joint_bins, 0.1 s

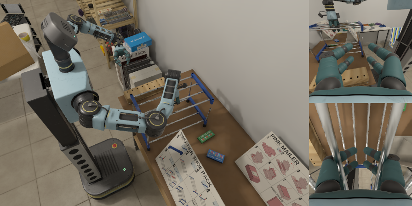R joints 78 37 -83 88 -100 90 -37, 520 -162 244, 0 -1 -100, -4 -100 1, 12, tips 19 -14 126, 19 14 125, -19 14 125, -19 -14 125. L joints 75 73 -110 86 -5 83 143, 382 245 285, -17 -98 -11, -98 18 -5, 34, tips 19 25 131, 19 -25 131, -19 -25 131, -19 24 131. Torso joints 813. Base. Camera 96 -802 1273, 26 53 -81, 89 -45 -1

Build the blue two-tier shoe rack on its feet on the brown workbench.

128 128 128 128 128 127 128 0 128 128 128 128 128 128 128 128 128 128 128 128 128 128 128 128 128 128 128 77 128 128 128 128 128 128 128 128 128 128 128 128 128 128 128 128
